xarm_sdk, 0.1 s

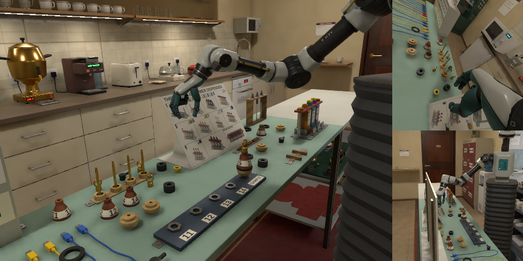R 502 -487 216, 0 0 -100, 99 -16 0, 40, tips 15 19 124, 24 74 125, 6 74 125, -10 40 66, -21 39 59. Base. Camera 844 457 459, -35 -89 -29, -93 38 -3
arm.set_servo_cartesian([502.3, -486.9, 216.1, -180.0, 0.1, 80.7])
arm.set_gripper_position(358)
arm.move_thumb(15.1, 19.0, 124.5)
arm.move_index(23.6, 74.4, 125.3)
arm.move_middle(6.2, 74.4, 125.4)
arm.move_ring(-9.9, 40.4, 66.1)
arm.move_little(-21.0, 39.1, 59.1)
base.move(0.0, 0.0, 0.0)

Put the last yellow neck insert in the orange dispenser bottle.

arm.set_servo_cartesian([505.9, -486.7, 207.3, -179.8, 0.5, 80.7])
arm.set_gripper_position(352)
arm.move_thumb(15.1, 20.0, 124.5)
arm.move_index(24.1, 74.6, 125.9)
arm.move_middle(6.2, 75.0, 125.4)
arm.move_little(-20.7, 39.1, 59.1)
